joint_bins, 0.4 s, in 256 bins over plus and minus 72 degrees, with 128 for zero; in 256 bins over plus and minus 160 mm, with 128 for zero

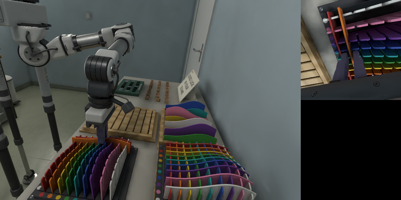R joints -26 105 94 118 78 80 -90, 602 -233 52, -1 1 -100, 1 -100 -1, 12. Torso joints 567. Base. Camera 768 -636 397, -6 90 -43, 99 11 10

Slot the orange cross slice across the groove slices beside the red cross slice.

128 129 126 129 126 129 128 41 128 128 128 128
